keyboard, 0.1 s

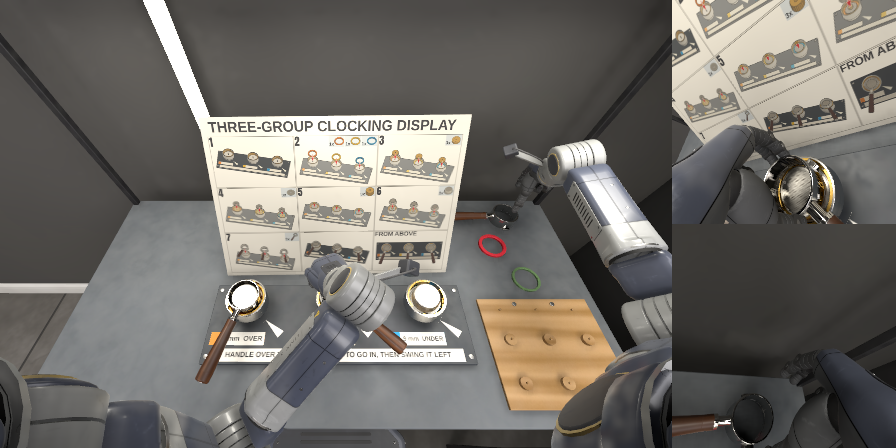R 486 557 511, 0 100 0, 52 0 86, 83, tips 15 -2 125, 24 96 126, 6 96 126, -10 40 66, -21 39 60. L -2 560 246, -1 100 -4, 39 -4 -92, 60, tips 13 -9 124, 24 -84 125, 6 -84 125, -10 -43 56, -22 -42 51. Base. Head 0 53. Camera 658, 0 80 60, 100 0 0

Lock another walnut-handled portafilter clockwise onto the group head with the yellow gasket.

L> f1 x15
